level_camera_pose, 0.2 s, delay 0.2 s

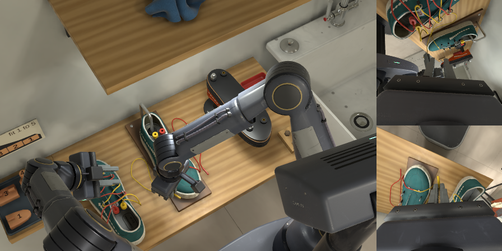R -39 1207 538, -1 100 0, -53 0 -85, 4. L -185 1112 538, 60 71 37, -16 -34 93, 22. Base. Camera 2135, 0 85 53, 100 -1 0
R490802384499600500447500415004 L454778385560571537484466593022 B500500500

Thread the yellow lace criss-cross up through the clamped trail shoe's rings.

R496801390500600500492500400000 L459783393561571536524440576022
